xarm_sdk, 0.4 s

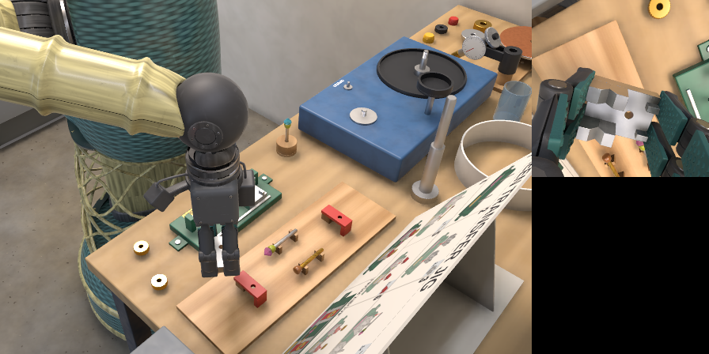R 656 4 104, 0 0 -100, -97 26 0, 55. Camera 1137 -105 697, -68 25 -68, 34 94 1
arm.set_servo_cartesian([655.8, 4.2, 103.9, 179.9, 0.2, -105.1])
arm.set_gripper_position(421)

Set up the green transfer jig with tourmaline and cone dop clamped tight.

arm.set_servo_cartesian([612.8, 10.2, 104.6, 179.9, -0.3, -151.8])
arm.set_gripper_position(332)
